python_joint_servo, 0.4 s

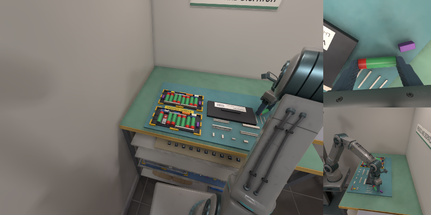R joints 18 28 -13 88 6 65 -66, 539 -247 33, -1 0 -100, 56 -83 0, 64. Torso joints 302. Base. Camera 3 165 515, 69 13 -72, 18 -98 0
arm.servo_j([0.312, 0.485, -0.227, 1.539, 0.108, 1.135, -1.158])
arm.gripper.move(0.064)
torso.move(0.302)
base.move(0.000, 0.000, 0.000)

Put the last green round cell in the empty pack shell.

arm.servo_j([0.312, 0.477, -0.228, 1.523, 0.105, 1.159, -1.156])
arm.gripper.move(0.055)
